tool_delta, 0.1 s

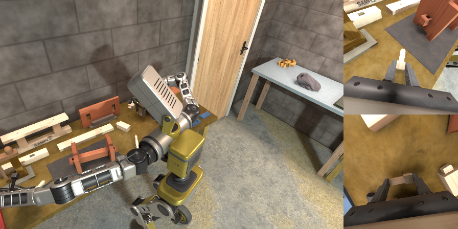R -145 1033 1250, 0 100 0, -74 0 67, 61. L -589 1023 594, 17 71 69, 97 0 -25, 23. Base. Camera 1084, 5 63 77, 100 -8 0

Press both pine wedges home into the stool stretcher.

R522471499500500491490 L546487509500500500477 B500500500
